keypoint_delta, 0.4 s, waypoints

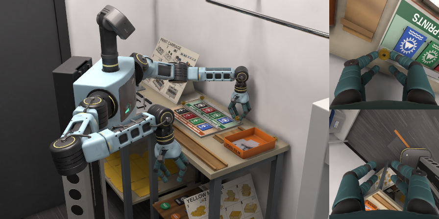R 14 827 1189, 17 98 -4, -96 17 23, 30, tips 19 -23 131, 19 23 131, -19 23 131, -19 -23 131. L 356 986 1934, 0 100 0, -83 0 56, 21, tips 19 19 131, 19 -19 131, -19 -18 131, -19 18 131. Base. Camera 1018, -1 44 90, 100 2 0

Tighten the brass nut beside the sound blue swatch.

R500500500504499499496501501t500500500i500501501m500500500r500499499 L504503494524500497479500504t500488495i500519492m500519493r500482493 B500500500
